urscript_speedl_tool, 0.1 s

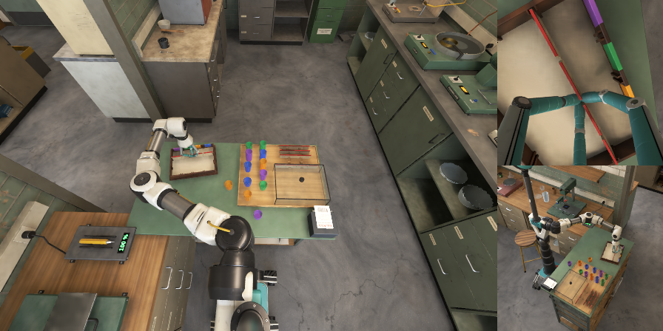R -342 1014 697, 1 100 9, 75 -6 66, 0, tips 0 -5 198, 7 4 199, -4 2 199. Base. Head -88 58. Camera 1050, 0 85 52, 100 0 0

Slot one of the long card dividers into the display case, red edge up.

speedl(in_tool([0.004, 0.001, -0.007, 0.00, 0.00, 0.00]), a=5)
rq_move(237)
set_thumb([0.000, -0.031, 0.015])
set_index([0.036, 0.020, 0.019])
set_middle([-0.031, 0.015, 0.018])
set_base([0.000, 0.000, 0.00])
set_head([0.00, 0.00])
